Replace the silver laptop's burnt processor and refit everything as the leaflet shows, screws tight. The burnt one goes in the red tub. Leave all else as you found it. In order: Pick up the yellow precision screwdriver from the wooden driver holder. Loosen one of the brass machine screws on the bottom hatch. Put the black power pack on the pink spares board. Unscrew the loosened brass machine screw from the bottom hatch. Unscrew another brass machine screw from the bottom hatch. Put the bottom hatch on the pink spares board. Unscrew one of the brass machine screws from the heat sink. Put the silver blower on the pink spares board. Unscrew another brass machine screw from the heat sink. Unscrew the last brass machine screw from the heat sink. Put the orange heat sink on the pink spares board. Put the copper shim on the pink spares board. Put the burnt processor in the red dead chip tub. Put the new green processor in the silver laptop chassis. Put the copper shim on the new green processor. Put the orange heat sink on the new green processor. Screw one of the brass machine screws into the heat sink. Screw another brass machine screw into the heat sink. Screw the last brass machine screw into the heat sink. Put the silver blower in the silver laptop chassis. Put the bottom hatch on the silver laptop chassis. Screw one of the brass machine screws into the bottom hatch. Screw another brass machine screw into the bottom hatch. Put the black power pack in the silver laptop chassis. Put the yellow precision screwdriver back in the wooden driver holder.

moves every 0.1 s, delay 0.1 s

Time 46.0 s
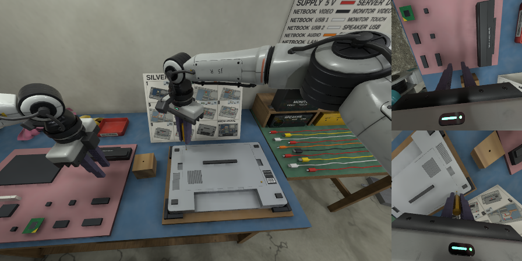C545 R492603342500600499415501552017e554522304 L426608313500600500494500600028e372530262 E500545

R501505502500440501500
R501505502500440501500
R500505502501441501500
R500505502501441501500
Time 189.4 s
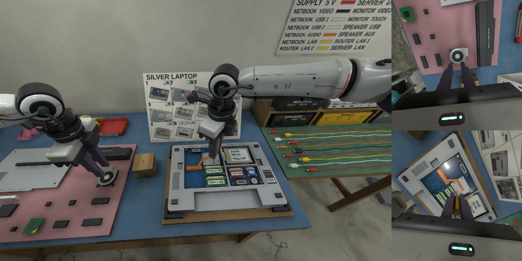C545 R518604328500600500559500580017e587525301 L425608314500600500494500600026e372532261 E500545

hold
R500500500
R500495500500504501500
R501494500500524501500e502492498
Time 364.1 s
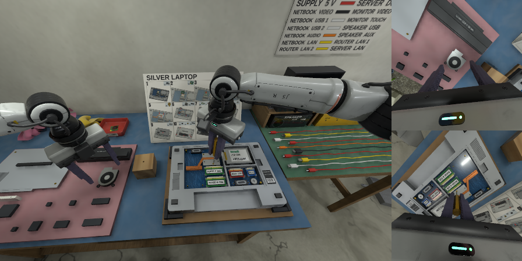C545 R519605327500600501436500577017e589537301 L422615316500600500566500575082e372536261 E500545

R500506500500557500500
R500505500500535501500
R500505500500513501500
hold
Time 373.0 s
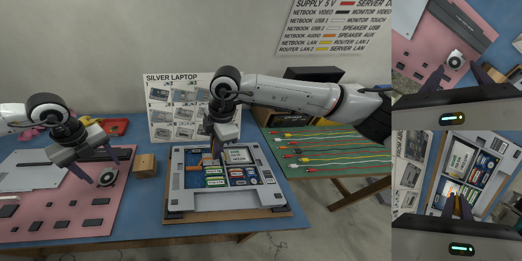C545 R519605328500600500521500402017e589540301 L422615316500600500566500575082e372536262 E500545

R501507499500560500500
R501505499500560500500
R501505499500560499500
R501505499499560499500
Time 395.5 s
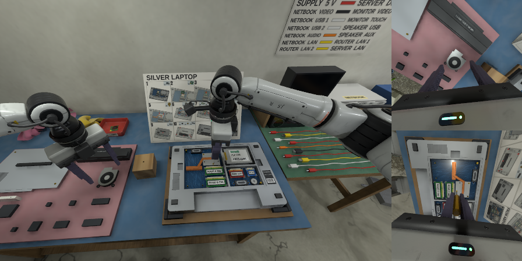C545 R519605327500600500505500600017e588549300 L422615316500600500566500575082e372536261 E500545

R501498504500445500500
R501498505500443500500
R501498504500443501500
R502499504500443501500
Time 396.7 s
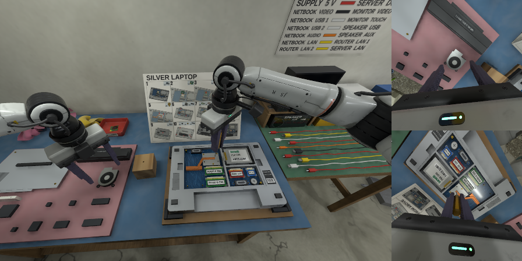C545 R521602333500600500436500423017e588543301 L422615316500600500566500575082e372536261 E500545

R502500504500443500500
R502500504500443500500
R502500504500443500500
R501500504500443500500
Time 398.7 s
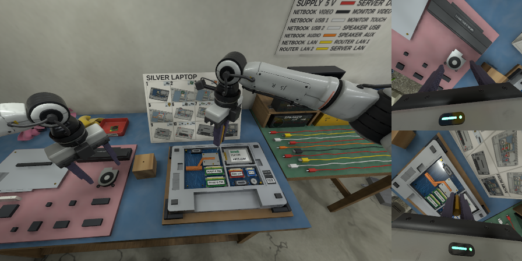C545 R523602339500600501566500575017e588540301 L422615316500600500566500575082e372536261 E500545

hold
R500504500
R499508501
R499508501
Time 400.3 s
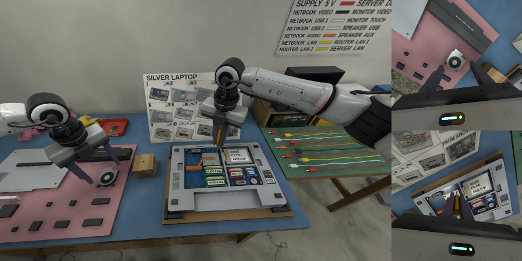C545 R523605340500600500581500442017e587544301 L422615316500600500566500575082e372536262 E500545

R501506499500559501500
R500506499499560501500
R500506499499560500500
R499506498500559500500
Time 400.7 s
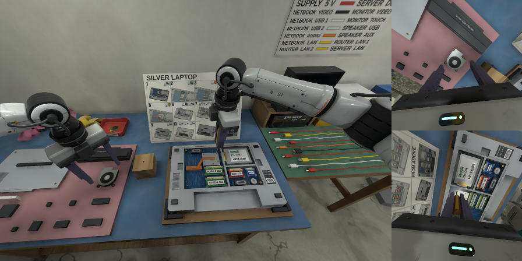C545 R524605339500600500505500400017e588545301 L422615316500600500566500575082e372536262 E500545

R499506498500559500500
R499506499500560501500
R499505499499560501500
R498505499500559501500
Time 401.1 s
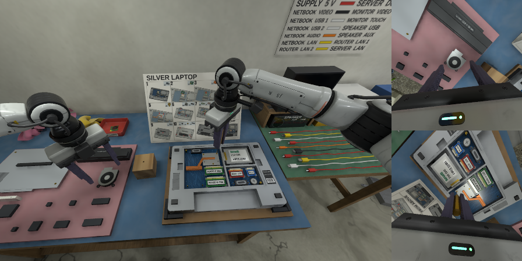C545 R524605339501600501426501433017e587546301 L422615316500600500566500575082e372536262 E500545

R498505499500559501500
R498505500500560501500
R499504500500560500500
R499504500500559500500
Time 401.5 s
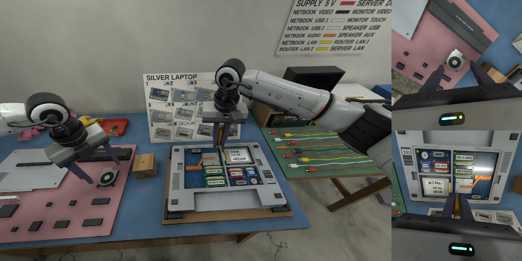C545 R523605339500600500401500516017e587548301 L422615316500600500566500575082e372536261 E500545

R499504500500559500500
R499504501500560500500
R500504501500560500500
R500504500500559501500
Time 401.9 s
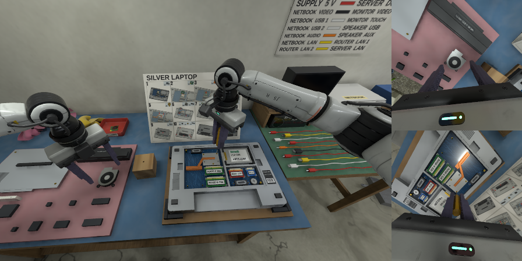C545 R523605339500600500450500587017e586550301 L422615316500600500566500575082e372536261 E500545

R500504500500555500500
R500504500500535500500
R500504500500513500500
hold
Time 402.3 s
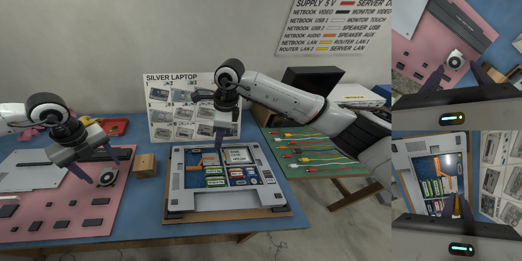C545 R523605339500600501521499598017e586552300 L422615316500600500566500575082e372536261 E500545

hold
R500499500
R500495500499496500500
R500494500500475500500
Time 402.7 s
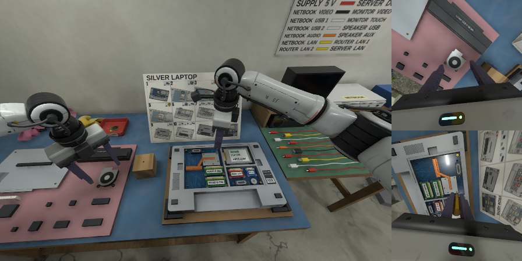C545 R523605339500600500524499597017e586552300 L422615316500600500566500575082e372536261 E500545

R500497499500453500500
R500500499500443500500
R500500500500442500500
R500500500500442500500
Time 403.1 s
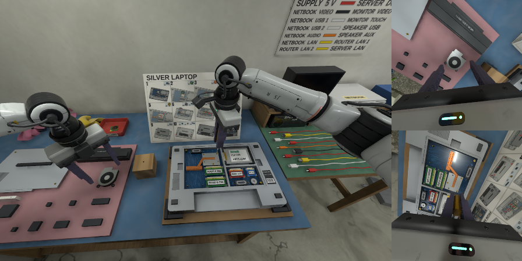C545 R523604339500600500466500594017e586550301 L422615316500600500566500575082e372536261 E500545

R501500499500441500500
R501499499500441500500
R501499500500441500500
R500500500500441500500
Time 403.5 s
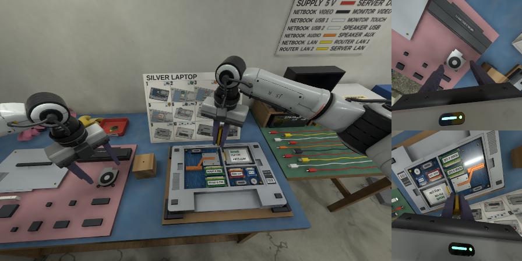C545 R523604339500600500405500533017e587548301 L422615316500600500566500575082e372536261 E500545

R500501500500442500500
R501500500500442500500
R501500501500441500500
R501500501500441500500
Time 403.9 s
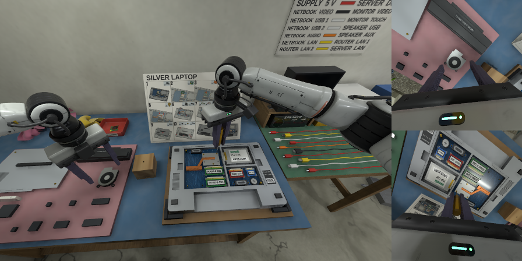C545 R523604339500600500415500448017e588546301 L422615316500600500566500575082e372536261 E500545

R500500501499441500500
R500500500499441500500
R500500500500441500500
R500499501500441500500
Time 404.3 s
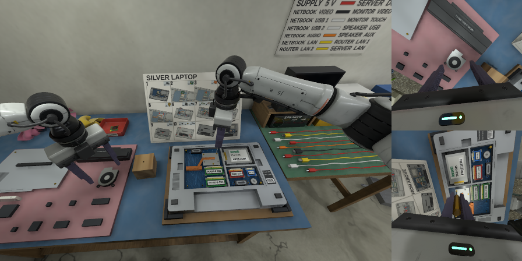C545 R524604339500600500477500403017e588545301 L422615316500600500566500575082e372536261 E500545

R500499501500441500500
R499500501500441500500
R500501500500441500500
R499500500500441500500
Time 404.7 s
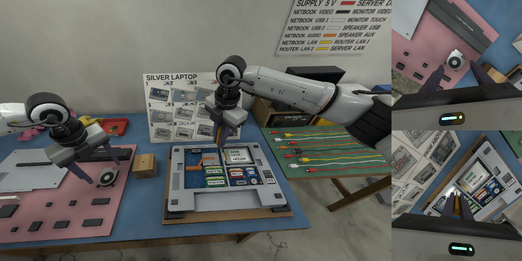C545 R524604339500600500570500428017e588543301 L422615316500600500566500575082e372536261 E500545

R499500500500441500500
R499500500500441500500
R500500500500442499500
R500501500500442499500
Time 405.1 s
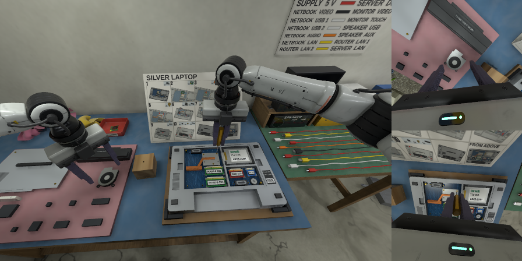C545 R523604339500600500600500509017e588542301 L422615316500600500566500575082e372536261 E500545

R499502500500445500500
R500503500500465500500
R500505500500492500500
R500505500500523500500
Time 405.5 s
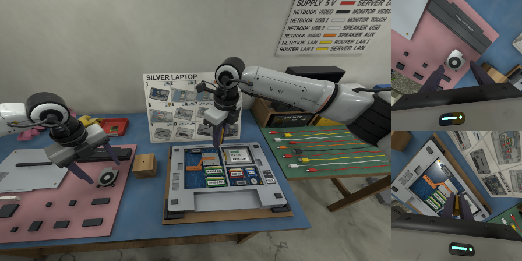C545 R523605339500600500568500573017e588542301 L422615316500600500566500575082e372536261 E500545

R500505500500547500500
R501505500500557500500
R501505500500559501500
R501505500500560501500
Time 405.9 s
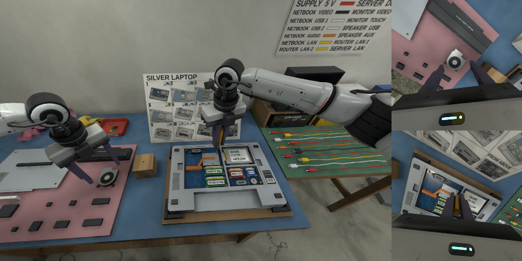C545 R523605340501600501597499526017e587543301 L422615316500600500566500575082e372536261 E500545

R501505500500560500500
R500505499499560500500
R500505499500560501500
R500505499500560501500
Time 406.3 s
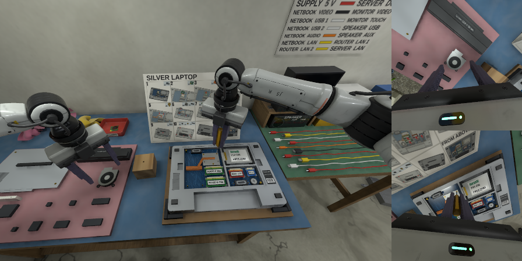C545 R524605340501600500581500441017e588544301 L422615316500600500566500575082e372536261 E500545

R500505499500560501500
R500505499500560500500
R500505499500560500500
R500505499500560501500
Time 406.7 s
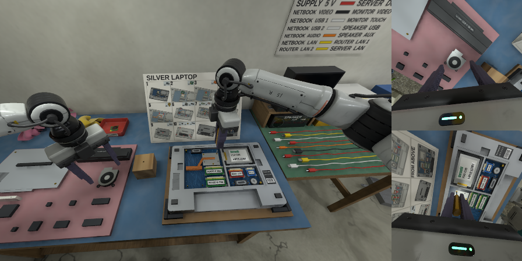C545 R524605339501600500505500400017e588545301 L422615316500600500566500575082e372536261 E500545

R500505499500560501500
R499505500500559500500
R499505500500559500500
R499505500500560500500
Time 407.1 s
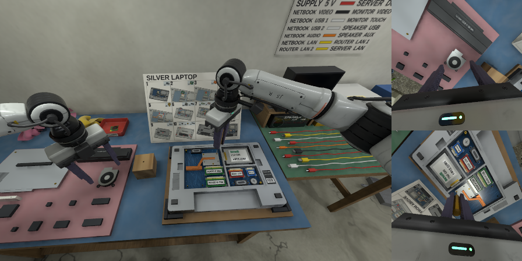C545 R524605339500600500426500433017e587547301 L422615316500600500566500575082e372536261 E500545

R499505500500560501500
R499505500500560500500
R499505500501560500500
R499505500500560500500
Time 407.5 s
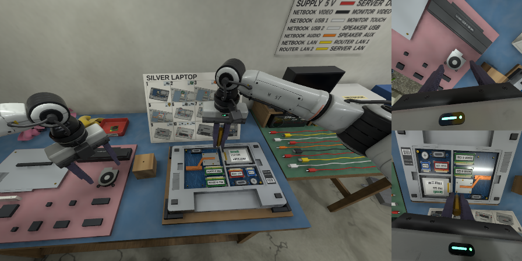C545 R523605339500600500401500516017e587549301 L422615316500600500566500575082e372536261 E500545

R500505501500560501500
R500505501500560500500
R500505501500560500500
R500505501500560500500
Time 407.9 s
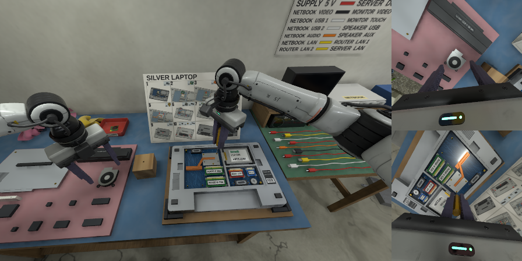C545 R523605339500600500450500587017e586551301 L422615316500600500566500575082e372536261 E500545

R500505501500556500500
R500505500500535500500
R500505500500513500500
hold
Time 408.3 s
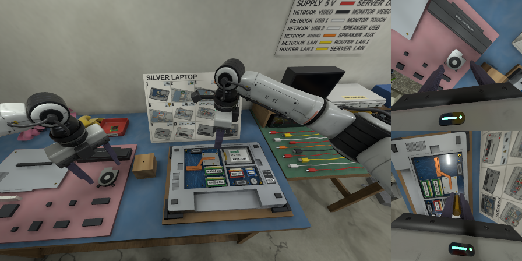C545 R523605339500600500521500598017e586553300 L422615316500600500566500575082e372536261 E500545

hold
R500499500
R500495500500496500500
R500494499500476500500
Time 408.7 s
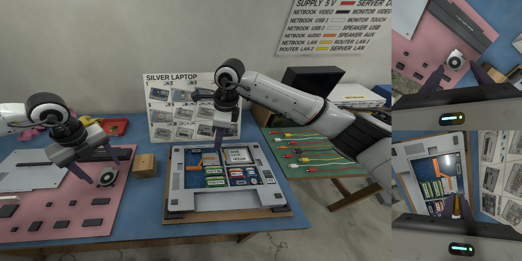C545 R523605339500600500523500597017e585553300 L422615316500600500566500575082e372536261 E500545

R500497499500454500500
R500500500500443500500
R501500499500441500500
R501500499500442500500
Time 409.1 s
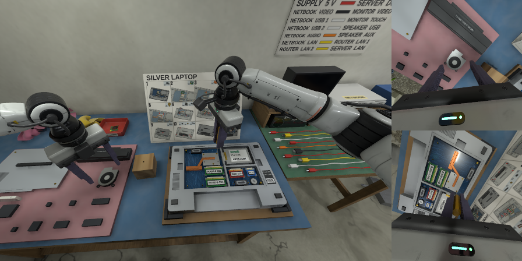C545 R523604339500600500456500590017e586551300 L422615316500600500566500575082e372536261 E500545

R500500500500442500500
R500500500500441500500
R501500500500441500500
R501500500500441500500
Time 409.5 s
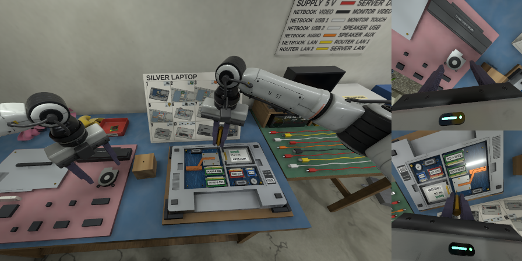C545 R523604339500600500402500522017e587548301 L422615316500600500566500575082e372536261 E500545

R500500500500441500500
R500500500500442500500
R501500500500442500500
R501500501500441500500
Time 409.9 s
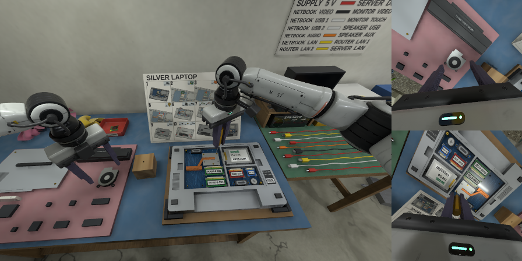C545 R523604339500600500421500439017e588547301 L422615316500600500566500575082e372536261 E500545

R501500501500441500500
R500500501499441500500
R500500500499441500500
R500500500500441500500
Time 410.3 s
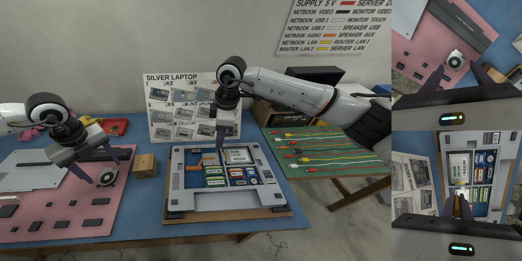C545 R524604339500600500498500400017e588545301 L422615316500600500566500575082e372536261 E500545

R500499501500441500500
R499499501500442500500
R499500500500442500500
R500500500500441500500
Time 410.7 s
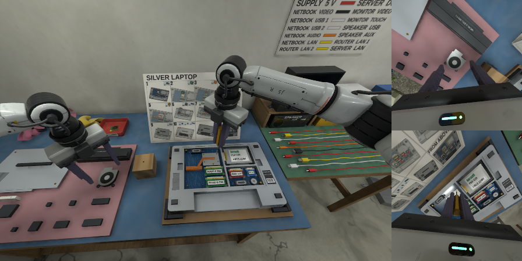C545 R524604339500600500576500435017e588544301 L422615316500600500566500575082e372536261 E500545

R500500500500441500500
R499500500500441500500
R499500500500441500500
R499501500500441500500
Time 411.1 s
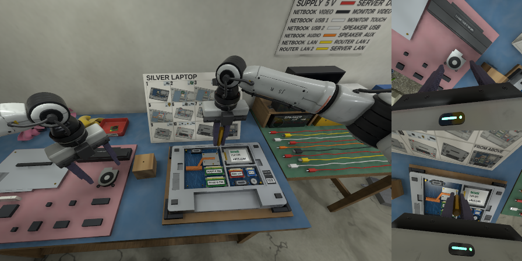C545 R523604339500600500598500519017e588543301 L422615316500600500566500575082e372536261 E500545

R500503500500445500500
R500504500500466500500
R500504500500492500500
R500505500500523500500
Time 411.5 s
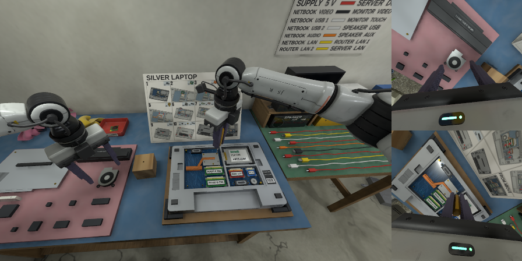C545 R523605339500600500568500573017e588542301 L422615316500600500566500575082e372536261 E500545

R500506500500547500500
R500506500500558500500
R501506500500560500500
R501506500500560500500
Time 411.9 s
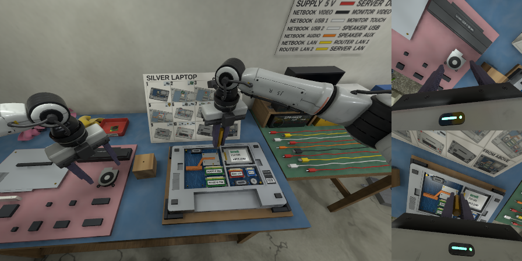C545 R523605339500600500599500514017e588543301 L422615316500600500566500575082e372536261 E500545

R501506500500560500500
R501506500500560500500
R501506500500560500500
R501506499500560500500
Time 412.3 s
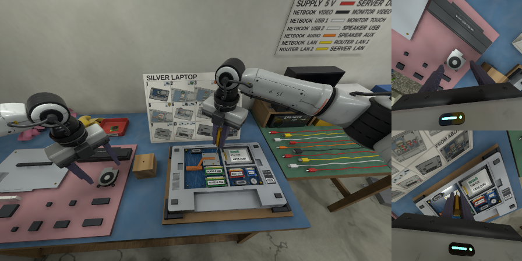C545 R523605339500600500573500432017e588544301 L422615316500600500566500575082e372536262 E500545

R501506499500560500500
R501506499500560501500
R501506499500560501500
R500506499500560500500
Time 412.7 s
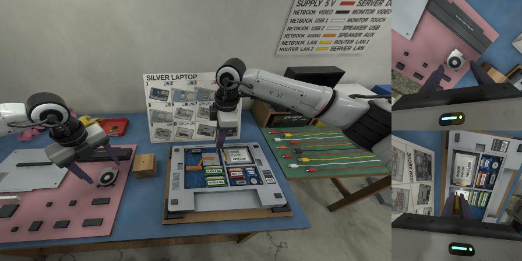C545 R524605339500600501504501400017e588546301 L422615316500600500566500575082e372536262 E500545

R500506499499560500500
R500506499499560500500e498511499
R500506499500560500500
R499506499500559500500
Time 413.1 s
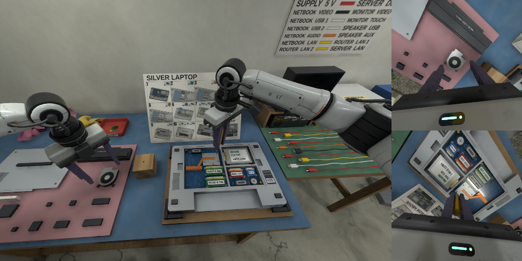C545 R524605339500600500418500443017e587548301 L422615316500600500566500575082e372536261 E500545

R499506499500559500500
R499506499500560501500
R499506500500560501500
R499506500499560501500
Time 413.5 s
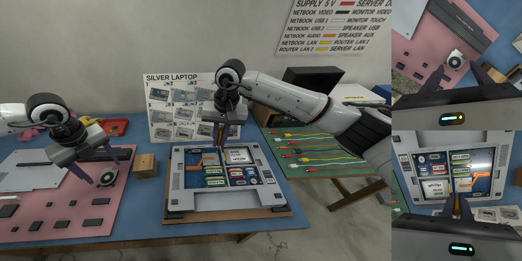C545 R523605339500600501404500527017e587550301 L422615316500600500566500575082e372536262 E500545

R499506500499560500500
R499506500500560500500e500504499
R499506500500560500500e501498500
R500506501500560501500
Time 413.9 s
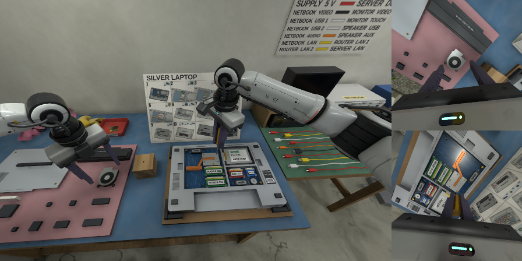C545 R523605339501600500460500592017e586552301 L422615316500600500566500575082e372536262 E500545

R500506501500556501500
R500506500500535500500
R500506500500513500500
hold
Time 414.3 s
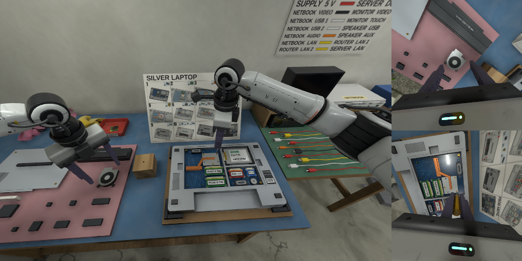C545 R523605339501600500522500597017e586552301 L422615316500600500566500575082e372536262 E500545

R500506500
hold
R500505500
R500500500
R499495501500497500500
R500494501500476500500
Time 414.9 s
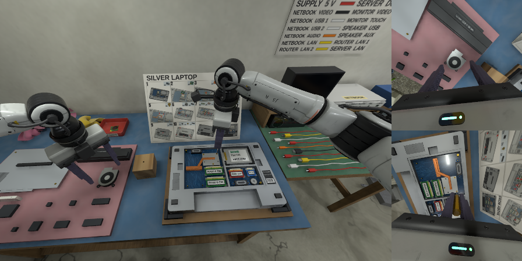C545 R523605339500600500523500597017e586552300 L422615316500600500566500575082e372536261 E500545

R500497499500454500500
R500500499500444500500
R500500500500441500500
R500500500500441500500
